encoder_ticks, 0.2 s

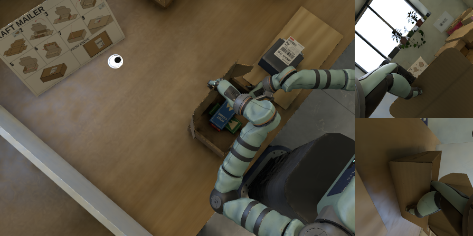R joints 22 30 -33 104 53 -57 -51, 487 -99 37, 67 -6 -74, -2 100 -9, 4, tips 13 30 104, 17 47 105, 3 46 105. L joints 55 20 -40 114 32 -116 94, 547 35 292, 50 0 -87, -87 -1 -50, 3, tips 13 -29 105, 18 -46 106, 4 -44 105. Torso joints 255. Base. Camera 417 378 1422, 13 -17 -98, -77 -64 0
2297,2387,1669,3232,2646,1401,1471,4,13,30,104,17,47,105,3,46,105,2672,2278,1594,3347,2413,726,3114,3,13,-29,105,18,-46,106,4,-44,105,255,0,0,2048

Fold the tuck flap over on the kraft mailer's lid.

2297,2387,1669,3233,2646,1401,1471,0,17,61,87,16,25,94,4,35,99,2672,2279,1592,3347,2411,728,3114,0,16,-54,92,16,-28,97,4,-38,101,255,0,0,2048
